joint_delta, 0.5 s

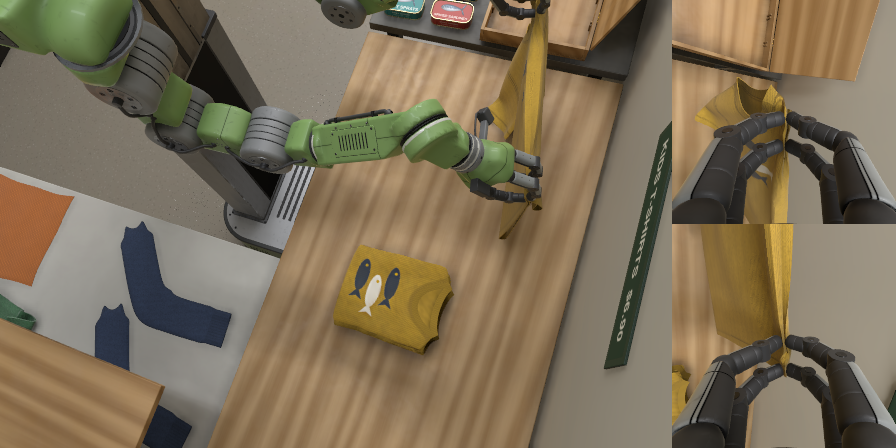R joints -5 1 67 54 35 -98 24, 694 -127 1104, 65 13 -75, 73 15 66, 1, tips 18 -8 144, 18 9 145, -18 8 144, -18 -7 144. L joints 0 20 10 116 124 131 -41, 620 230 1106, 65 14 -75, 73 15 66, 0, tips 18 9 144, 18 -6 143, -18 -7 144, -18 8 144. Torso joints 765. Base. Camera 657 -511 2052, -25 23 -94, 93 33 -17

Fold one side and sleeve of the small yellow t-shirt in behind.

R483558468479492557464499t500525485i500464475m500466477r500534476 L515508502512506457533500t500476486i500533478m500534476r500464475 B500500500
